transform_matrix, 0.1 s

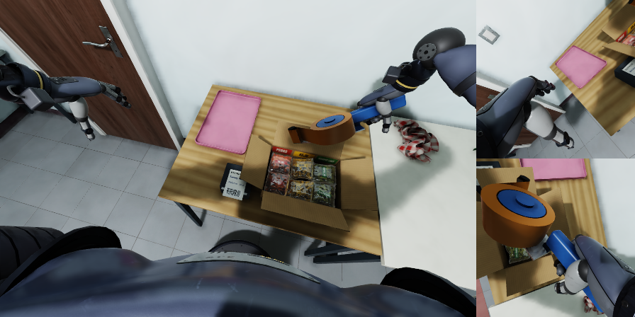R 512 -336 318, -49 -27 -83, 68 48 -56, 0, tips -9 19 122, 19 32 84, 6 29 78, -8 24 74, -19 28 73. L 398 369 397, 0 0 -100, -94 34 0, 96, tips 15 12 123, 21 -105 124, 4 -106 125, -13 -107 121, -28 -104 102. Base. Head 7 60. Camera 117 8 757, 49 6 -87, 12 -99 0
right matrix: -0.552 0.676 -0.488 0.512 0.832 0.485 -0.269 -0.336 0.055 -0.555 -0.830 0.318; gripper: 0.000; thumb: -0.009 0.019 0.122; index: 0.019 0.032 0.084; middle: 0.006 0.029 0.078; ring: -0.008 0.024 0.074; little: -0.019 0.028 0.073
left matrix: -0.342 -0.940 0.000 0.398 -0.940 0.342 0.001 0.369 -0.001 0.001 -1.000 0.397; gripper: 0.096; thumb: 0.015 0.012 0.123; index: 0.021 -0.105 0.124; middle: 0.004 -0.106 0.125; ring: -0.013 -0.107 0.121; little: -0.028 -0.104 0.102
base: 0.000 0.000 0.000
head: 0.121 1.049

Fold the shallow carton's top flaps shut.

right matrix: -0.579 0.664 -0.472 0.510 0.813 0.510 -0.281 -0.338 0.054 -0.547 -0.835 0.319; thumb: -0.009 0.024 0.122; index: 0.019 0.031 0.082; middle: 0.006 0.028 0.072; ring: -0.008 0.023 0.066; little: -0.017 0.028 0.070
left matrix: -0.341 -0.940 -0.001 0.398 -0.940 0.341 0.002 0.369 -0.002 0.002 -1.000 0.397
